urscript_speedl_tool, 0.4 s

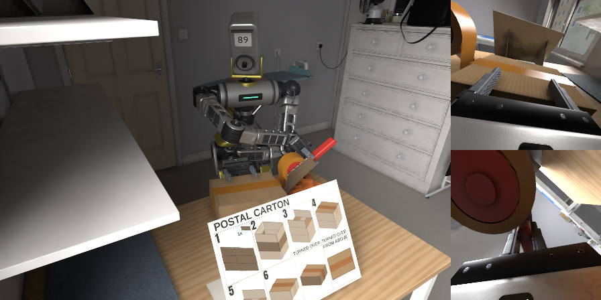R 334 542 1003, 24 0 -97, 60 78 15, 22. L 57 619 1012, 24 -1 -97, -97 0 -24, 100. Base. Camera 1495, -1 44 90, 100 2 0

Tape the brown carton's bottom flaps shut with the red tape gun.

speedl(in_tool([0.025, -0.106, 0.002, 0.00, 0.01, 0.63]), a=5) # right
rq_move(254) # right
speedl(in_tool([0.000, 0.000, 0.000, 0.00, 0.00, 0.00]), a=5) # left
rq_move(24) # left
set_base([0.000, 0.000, 0.000])
